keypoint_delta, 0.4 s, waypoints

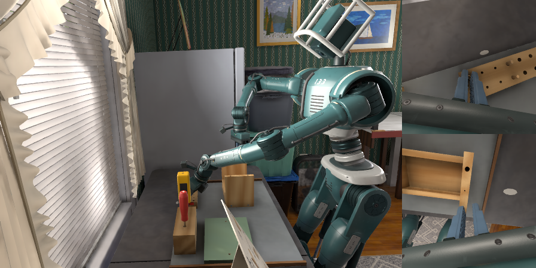R 171 438 1345, 0 100 -1, -35 1 94, 15. L -83 549 1145, -49 83 28, 50 0 87, 6. Base. Camera 1351, -1 23 97, 100 4 0

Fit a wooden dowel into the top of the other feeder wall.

R497502500502500497499500505 L497501501499502494505502504 B500500500
